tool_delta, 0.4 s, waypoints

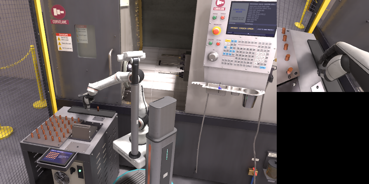R -454 916 1731, -4 100 7, -49 -8 87, 18, tips 21 47 176, 34 86 178, 9 86 178, -14 58 93, -30 54 83. Base. Camera 1863, 0 40 92, 100 -1 0

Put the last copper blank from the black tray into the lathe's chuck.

R376566510499495544500t500500500i500501500m500500500r500500500l500500501 B500500500
